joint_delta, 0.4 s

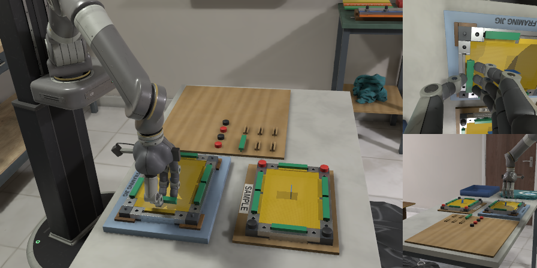R joints 39 47 13 77 -27 70 -151, 618 -313 93, -3 8 -100, -27 96 8, 11, tips 0 -18 175, 30 17 178, 0 17 178, -30 16 178. Torso joints 735. Camera 1164 -1023 782, -43 75 -50, 88 48 -5

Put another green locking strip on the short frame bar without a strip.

R507514497495500482497489t500510496i500495498m500496499r500494498
